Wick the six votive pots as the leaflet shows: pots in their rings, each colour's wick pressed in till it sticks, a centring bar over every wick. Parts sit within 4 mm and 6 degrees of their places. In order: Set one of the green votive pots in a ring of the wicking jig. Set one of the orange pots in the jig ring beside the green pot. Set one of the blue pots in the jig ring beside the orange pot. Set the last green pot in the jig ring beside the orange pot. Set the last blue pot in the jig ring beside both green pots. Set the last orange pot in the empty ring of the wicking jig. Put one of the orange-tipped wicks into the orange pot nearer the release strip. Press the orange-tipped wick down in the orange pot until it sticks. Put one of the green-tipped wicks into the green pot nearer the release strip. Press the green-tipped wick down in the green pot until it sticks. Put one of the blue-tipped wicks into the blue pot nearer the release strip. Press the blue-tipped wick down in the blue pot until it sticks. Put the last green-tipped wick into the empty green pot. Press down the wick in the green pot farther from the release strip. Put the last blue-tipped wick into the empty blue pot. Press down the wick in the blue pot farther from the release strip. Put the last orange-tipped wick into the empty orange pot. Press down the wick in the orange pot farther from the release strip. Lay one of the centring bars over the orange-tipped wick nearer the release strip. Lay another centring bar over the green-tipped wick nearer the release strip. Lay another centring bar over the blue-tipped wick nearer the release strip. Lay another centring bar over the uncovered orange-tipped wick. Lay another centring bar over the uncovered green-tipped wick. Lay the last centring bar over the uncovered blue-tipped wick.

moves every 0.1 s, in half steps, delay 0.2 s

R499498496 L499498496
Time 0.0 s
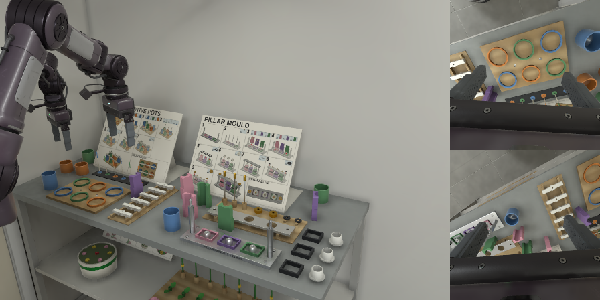C521 R421606538500600500438500578110e409515456 L353628591500600500438500578110e288536559

hold
L497498499
L496498501501498497500
L492496503501494497500
L491496503501494497500
L489498504501492496500
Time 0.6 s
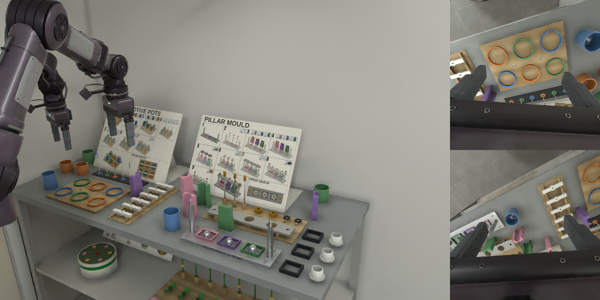C521 R421606538500600500438500578110e409515456 L352628592501600500437501578110e288536559

L487498505500490494500
L486498507500490494500
L484500508500490494500
L486502507499488492500
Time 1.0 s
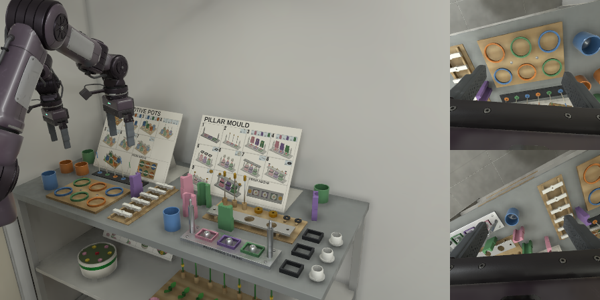C521 R421606538500600500438500578110e409515456 L350628593505600500432503573110e283539558

L487504507499488490500
L489506504499488490500
L492510503499488490500e477532500
L496512501499488490500e478542504
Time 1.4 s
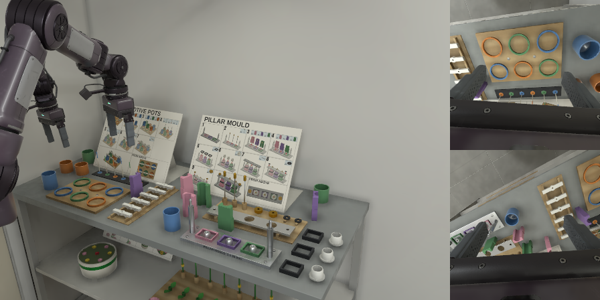C521 R421606538500600500438500578110e409515456 L347629596512599500426509567110e278543556

L500514500496490489500e480544503
L505516496494492489500e482544504
L513518493496492489500e487544507
L520518491496492489500e491550510
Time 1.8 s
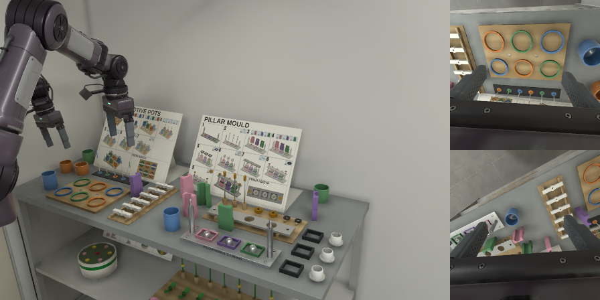C521 R420606538500600500438500578110e409515456 L346632597520598498422517560110e272551556

L528518488493496487500e496554514
L533516486494498489500e502554516
L539516484497500491500e506548517
L545514484497502491500e516542520
